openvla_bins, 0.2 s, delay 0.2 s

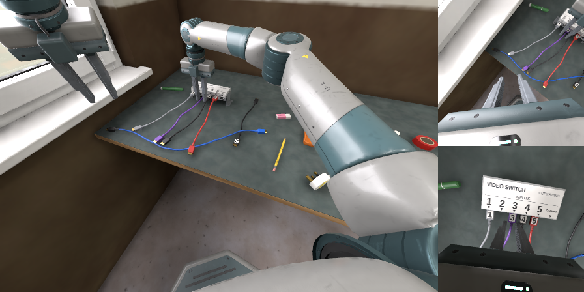R -81 -223 747, 2 64 77, 93 27 -25, 24. L -282 -125 387, -15 40 90, 91 -30 28, 38. Camera 1253, 0 -67 -75

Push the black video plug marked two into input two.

128 121 117 128 128 130 48 128 128 128 128 128 128 77
